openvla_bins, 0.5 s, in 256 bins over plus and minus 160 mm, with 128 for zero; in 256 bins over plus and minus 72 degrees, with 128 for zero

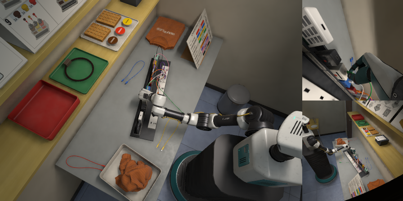R -43 -35 1391, 5 -14 99, -98 -19 3, 0, tips 17 37 125, 17 54 126, 7 45 63, -10 43 56, -22 42 51. Base. Camera 1352, 2 -45 -89

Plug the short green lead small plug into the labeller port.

128 133 131 151 133 126 0 128 130 127 129 124 126 128 128 128 127 128 127 128 128 128 128 128 128
